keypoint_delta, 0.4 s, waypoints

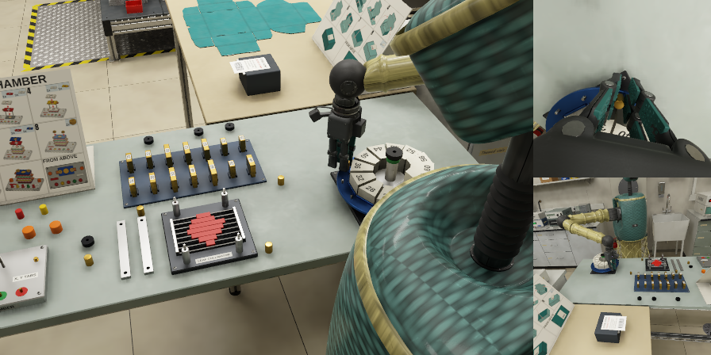R 173 841 1070, 0 100 0, 50 0 87, 15. Base. Camera 899, -1 64 77, 100 1 0

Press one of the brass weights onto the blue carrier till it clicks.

R499497499492499486508499514 B500500500
